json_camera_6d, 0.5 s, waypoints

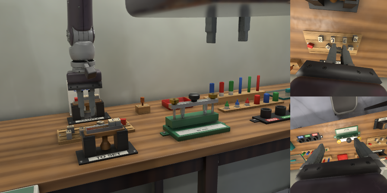R 223 -159 701, 4 97 25, -93 12 -34, 94. L -173 45 776, 2 96 27, -97 9 -22, 19. Base. Camera 309, -3 -97 -25
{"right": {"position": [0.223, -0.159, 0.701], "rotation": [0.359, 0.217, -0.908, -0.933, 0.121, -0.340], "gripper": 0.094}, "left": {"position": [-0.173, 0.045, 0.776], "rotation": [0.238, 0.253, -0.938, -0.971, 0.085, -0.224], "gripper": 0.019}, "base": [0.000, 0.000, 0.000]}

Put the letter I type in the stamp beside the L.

{"right": {"position": [0.223, -0.160, 0.700], "rotation": [0.359, 0.218, -0.908, -0.933, 0.120, -0.340], "gripper": 0.094}, "left": {"position": [-0.126, 0.023, 0.683], "rotation": [-0.701, 0.206, -0.683, -0.713, -0.163, 0.682], "gripper": 0.000}, "base": [0.000, 0.000, 0.000]}
